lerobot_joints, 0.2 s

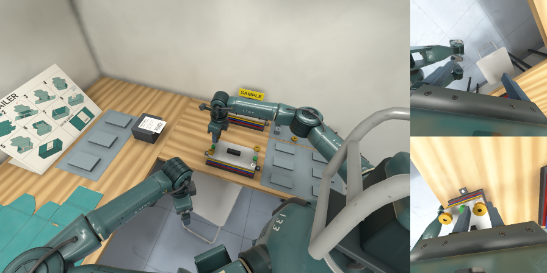R joints 89 5 -93 54 -89 87 -173, 574 -26 945, 0 -1 -100, 66 -75 1, 38. L joints 118 62 -112 135 -79 83 -26, 320 220 998, 0 0 -100, 100 -10 0, 110. Torso joints 396. Base. Camera 66 263 1654, 58 -26 -77, -39 -92 2
{"right_j1.pos": 89.4, "right_j2.pos": 5.1, "right_j3.pos": -92.9, "right_j4.pos": 53.8, "right_j5.pos": -89.0, "right_j6.pos": 87.5, "right_j7.pos": -173.0, "right_grip.pos": 34, "left_j1.pos": 117.7, "left_j2.pos": 61.9, "left_j3.pos": -112.4, "left_j4.pos": 134.8, "left_j5.pos": -79.4, "left_j6.pos": 82.7, "left_j7.pos": -25.9, "left_grip.pos": 100, "t1.pos": 395.8, "forward.pos": 0.0, "left.pos": 0.0, "turn_left.pos": 0.0}

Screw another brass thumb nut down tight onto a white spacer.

{"right_j1.pos": 89.7, "right_j2.pos": 5.5, "right_j3.pos": -92.7, "right_j4.pos": 53.8, "right_j5.pos": -88.9, "right_j6.pos": 87.8, "right_j7.pos": -171.3, "right_grip.pos": 21, "left_j1.pos": 117.7, "left_j2.pos": 61.9, "left_j3.pos": -112.4, "left_j4.pos": 134.8, "left_j5.pos": -79.4, "left_j6.pos": 82.7, "left_j7.pos": -25.9, "left_grip.pos": 100, "t1.pos": 395.9, "forward.pos": 0.0, "left.pos": 0.1, "turn_left.pos": 0.0}
